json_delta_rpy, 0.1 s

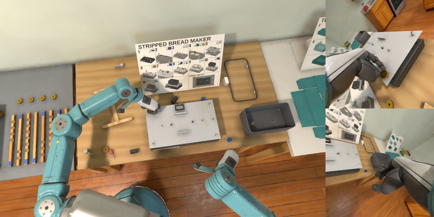R 418 -322 262, 0 0 -100, 87 -49 0, 26, tips 15 26 125, 24 67 126, 7 67 126. L 593 25 108, 1 -1 -100, -6 100 -2, 0, tips 3 -51 117, 25 -55 125, 1 -55 126. Base. Camera 268 -124 1195, 31 8 -95, 26 -97 0

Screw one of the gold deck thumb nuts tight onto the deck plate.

{"left": {"position": {"x": 0.1, "y": 0.1, "z": 3.2}, "rotation": {"roll": 0.2, "pitch": -0.1, "yaw": 2.6}, "grip": 0.01, "thumb": {"thumb_x": -1.9, "thumb_y": 14.9, "thumb_z": 4.6}, "index": {"index_x": 1.8, "index_y": -11.6, "index_z": 2.6}, "middle": {"middle_x": 0.3, "middle_y": -11.6, "middle_z": 3.1}}}
